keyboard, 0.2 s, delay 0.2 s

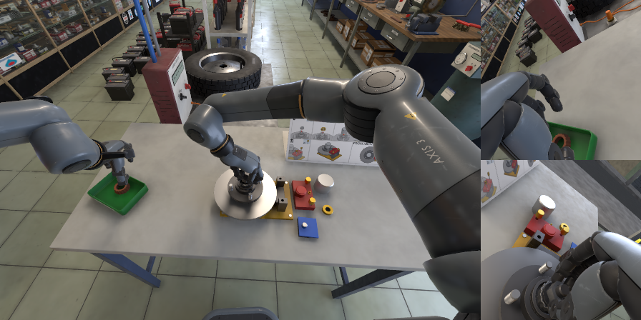R 16 494 366, -1 100 -1, 98 0 -20, 18, tips 14 31 123, 25 64 124, 6 66 124, -13 42 59. L -319 443 350, 0 100 1, 29 1 -96, 29, tips 18 -16 108, 27 -78 109, 6 -44 75, -13 -40 66. Head -2 49. Camera 1480, 0 75 66, 100 0 0

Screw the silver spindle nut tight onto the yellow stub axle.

R> e22 x15 thumb 1 1 -1 index 0 -1 -1 middle 0 -1 -1 ring 0 0 -2
